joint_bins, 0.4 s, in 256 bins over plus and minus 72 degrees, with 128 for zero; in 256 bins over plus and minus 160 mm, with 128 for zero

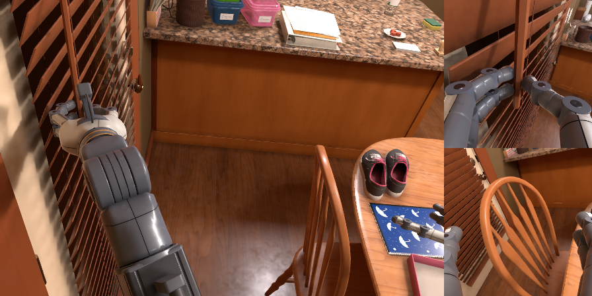R joints 19 105 12 58 -57 45, 650 -188 1087, 83 47 -29, 42 -88 -22, 126, tips 0 -75 146, 12 74 147, -12 74 147. L joints 33 125 131 7 -51 84, 639 524 1299, 86 44 -26, 46 -89 0, 7, tips 0 12 146, 12 -12 147, -12 -12 147. Torso joints 538. Camera 103 332 1705, 76 -8 -65, 0 -99 12

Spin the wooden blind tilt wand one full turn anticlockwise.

128 128 128 128 128 128 255 128 128 128 128 128 128 128 128 128 117 128 130 89 127 161 0 128 114 120 128 139 123 128 139 123 128
